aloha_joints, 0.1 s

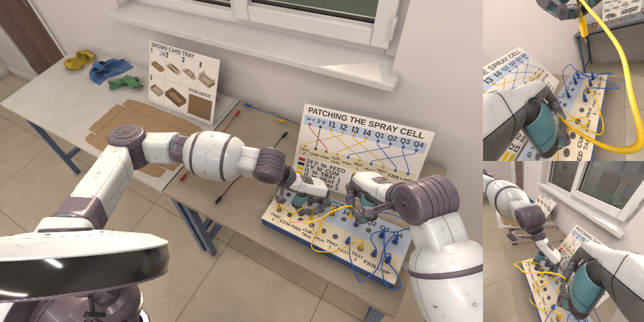R joints 71 57 -26 120 84 -82 13, 620 -224 302, -16 17 -97, 78 63 -2, 0, tips 24 44 134, 28 65 136, 9 55 79. L joints 101 33 -86 109 62 -54 38, 654 -100 127, -15 -12 -98, -71 71 2, 0, tips 24 -44 134, 28 -65 136, 9 -55 80. Torso joints 423. Base. Camera 165 -299 1084, 46 43 -78, 54 -83 -14
[1.757, 0.576, -1.501, 1.902, 1.088, -0.941, 0.670, 0.00, 0.024, -0.044, 0.134, 0.028, -0.065, 0.136, 0.009, -0.055, 0.080, 1.236, 0.997, -0.452, 2.099, 1.473, -1.430, 0.228, 0.00, 0.024, 0.044, 0.134, 0.028, 0.065, 0.136, 0.009, 0.055, 0.079, 0.423, 0.000, 0.000, 0.000]

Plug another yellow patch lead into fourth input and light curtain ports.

[1.737, 0.574, -1.511, 1.892, 1.064, -0.922, 0.671, 0.00, 0.024, -0.049, 0.132, 0.029, -0.060, 0.133, 0.009, -0.055, 0.080, 1.149, 0.998, -0.472, 2.088, 1.437, -1.364, 0.124, 0.00, 0.024, 0.050, 0.132, 0.029, 0.060, 0.133, 0.009, 0.055, 0.079, 0.423, 0.000, 0.000, 0.000]
